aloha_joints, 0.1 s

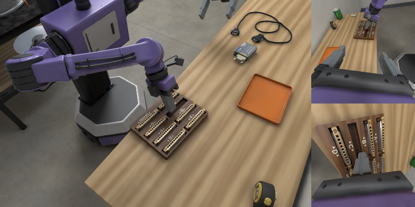R joints 125 35 67 94 68 89 -52, 597 -150 52, 44 -6 -90, 89 -12 44, 0. L joints 132 54 67 80 3 -82 126, 561 186 219, 18 -84 -51, -95 -1 -32, 94. Torso joints 431. Camera 817 -511 638, -37 47 -80, 81 59 -3
[2.302, 0.945, 1.167, 1.397, 0.048, -1.438, 2.199, 1.00, 2.182, 0.609, 1.174, 1.646, 1.195, 1.555, -0.910, 0.00, 0.431]

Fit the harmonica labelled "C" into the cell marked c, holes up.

[2.303, 0.945, 1.167, 1.398, 0.047, -1.438, 2.199, 1.00, 2.189, 0.560, 1.184, 1.560, 1.243, 1.600, -0.981, 0.00, 0.430]
